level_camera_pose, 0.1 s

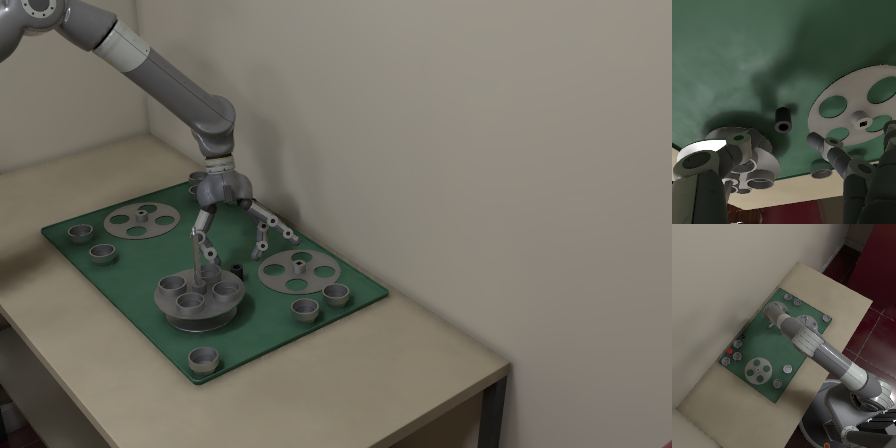R -206 930 1522, 14 94 -31, 96 -5 28, 62, tips 0 -44 176, 30 124 157, 0 41 178, -30 124 157. Base. Camera 999, 0 49 87, 100 0 0
R448733630514594469596495528062t500500500i500500500m500500500r500500500 B500500500

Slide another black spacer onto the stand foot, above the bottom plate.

R448733630514594469596495528053t500505500i500499500m500495500
